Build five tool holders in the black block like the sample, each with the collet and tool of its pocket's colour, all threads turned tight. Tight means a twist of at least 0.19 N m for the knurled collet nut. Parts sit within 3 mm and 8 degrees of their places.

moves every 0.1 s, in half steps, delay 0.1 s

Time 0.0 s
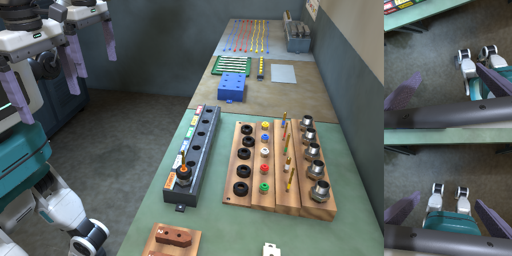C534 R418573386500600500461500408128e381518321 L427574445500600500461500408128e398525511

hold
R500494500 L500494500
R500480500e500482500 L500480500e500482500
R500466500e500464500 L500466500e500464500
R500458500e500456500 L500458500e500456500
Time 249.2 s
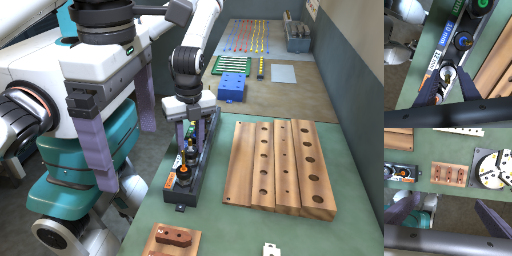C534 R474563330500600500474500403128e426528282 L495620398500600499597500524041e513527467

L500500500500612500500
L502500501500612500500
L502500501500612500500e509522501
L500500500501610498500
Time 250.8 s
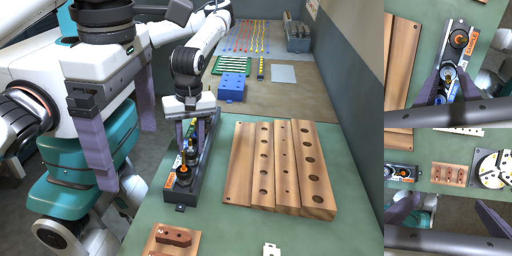C534 R474563330500600500474500403128e426528282 L495620398500600500402500482041e519545469

hold
hold
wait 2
L500500500500454500500
L500500500500406500500
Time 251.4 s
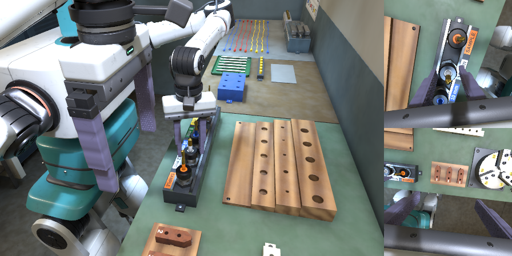C534 R474563330500600500474500403128e426528282 L495620398500600500402500479050e519544469

L500500500500390500500
L500500500500390500500e494478498
L500500500500390500500
L500500500500390500500
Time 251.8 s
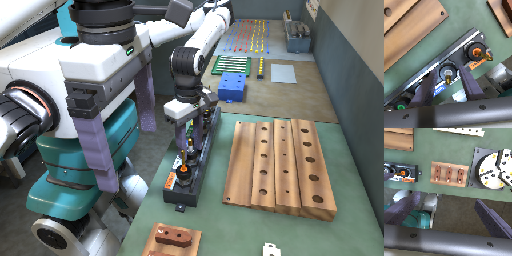C534 R474563330500600500474500403128e426528282 L495620398500600500439500421050e519542469

L501500498499388502500e494482498
L500500500499388502500
L500498500500390500500
L500500500500390500500e491474496
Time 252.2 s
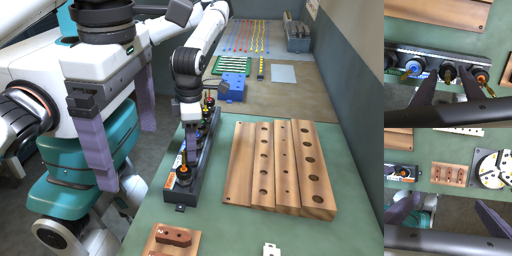C534 R474563330500600500474500403128e426528282 L495620398500600500518500402050e517537468

L500500500498390499500
L499500502500390500500
L500500500500390500500
L501500498500390500500e488472497
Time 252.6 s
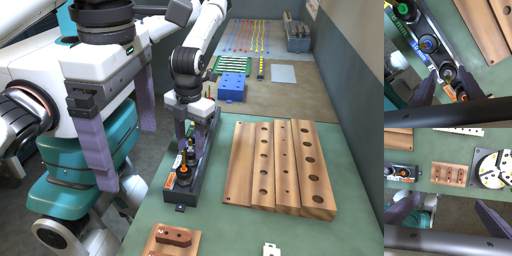C534 R474563330500600500474500403128e426528282 L495620398500600500585500447050e515532468

L500500500500390500500
L500500500500388500500
L500500500500388500500e484470494
L500500500498390499500
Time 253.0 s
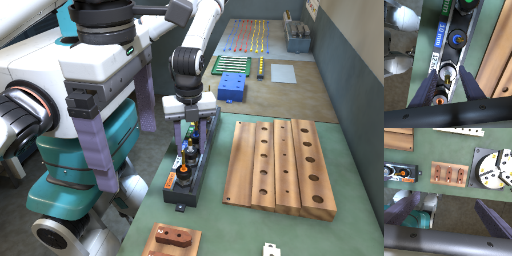C534 R474563330500600500474500403128e426528282 L495620398500600500596500527050e513527466

L500498500498390499500
L500500500500390500500e478466490
L500500500500390500500
L500500500500390500500
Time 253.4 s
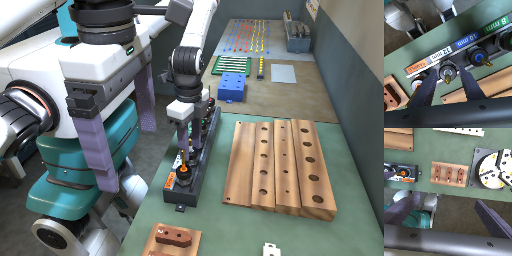C534 R474563330500600500474500403128e426528282 L495620398500600500545500589050e508520465

L500500500500390500500
L500500500500390500500
L500500500500390500500
L499500502500396500483e466462479
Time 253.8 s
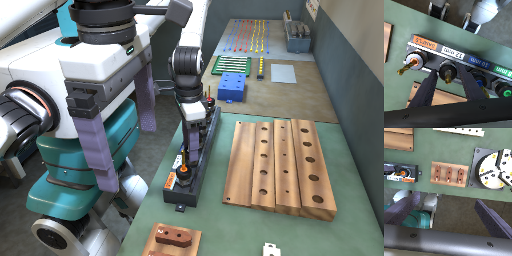C534 R474563330500600500474500403128e426528282 L495620398500600500464500593050e503513461

L500498500500432500500
L500500500500474500500
hold
hold
